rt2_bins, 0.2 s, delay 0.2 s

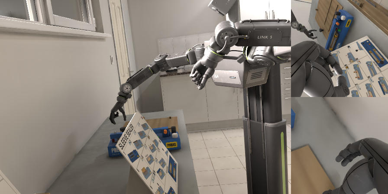R 516 -511 112, -10 15 -98, 99 -9 -12, 54, tips 13 6 105, 20 72 105, 5 73 105, -9 34 56, -18 33 50. L 471 268 368, 57 -2 -82, 34 92 21, 0, tips 15 -31 91, 16 -48 92, 6 -37 62, -8 -34 56, -18 -33 50. Base. Camera 1009 1031 535, -40 -90 -18, -90 42 -13

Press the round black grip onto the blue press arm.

0 123 119 125 122 123 132 84 128 128 128 128 128 128 128 128 128 128 128 128 128 128 128 128 128 128 128 128 128 255 128 128 128 128 128 128 128 128 128 128 128 128 128 128 128 128 128 128
